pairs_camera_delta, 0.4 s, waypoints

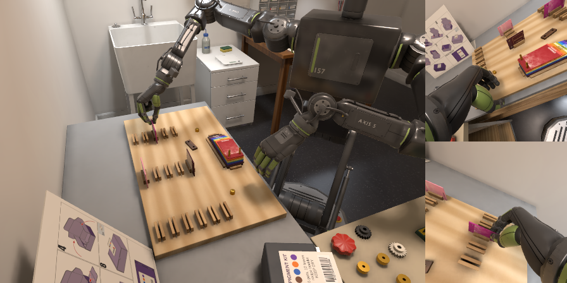R -225 -77 1027, 8 95 31, -94 18 -30, 0, tips 15 40 124, 23 54 125, 6 53 125, -10 40 61, -21 40 56. L 160 67 809, -6 72 69, 91 -24 33, 35, tips 15 -22 125, 21 -71 125, 4 -72 126, -12 -73 122, -27 -75 109. Base. Camera 618, 0 -81 -59

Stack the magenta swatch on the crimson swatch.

R: position x=+0 y=-14 z=-10 thumb thumb_x=+1 thumb_y=+15 thumb_z=-5 index index_x=-1 index_y=-6 index_z=-2 middle middle_x=-1 middle_y=-7 middle_z=-4 ring ring_x=+0 ring_y=+1 ring_z=-4 little little_x=+0 little_y=+1 little_z=-3 | L: grip=+1 thumb thumb_x=+0 thumb_y=+0 thumb_z=+0 index index_x=+0 index_y=+0 index_z=+0 middle middle_x=+0 middle_y=+0 middle_z=+0 ring ring_x=+0 ring_y=+0 ring_z=+0 little little_x=+0 little_y=+0 little_z=+0 | base forward=+0 left=+0 turn_left=+0.0
